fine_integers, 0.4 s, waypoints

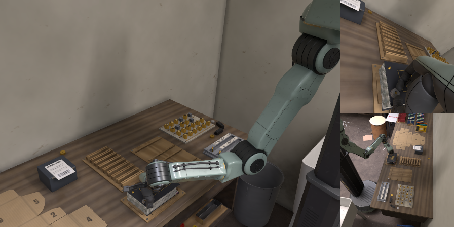R 311 487 50, 0 0 -100, 91 -41 0, 4, tips 18 38 129, 24 69 130, 8 54 76, -13 52 67. Base. Camera -426 928 899, 71 -51 -48, -57 -82 3
31110,48706,5008,26413,17005,82,420,1776,3822,12850,2446,6862,13000,835,5441,7562,-1332,5159,6731,0,0,0

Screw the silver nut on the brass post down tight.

31209,49033,4888,27227,15577,-40,0,2689,5624,11927,2727,5318,12077,837,5451,7564,-1331,5168,6734,4,-1,12
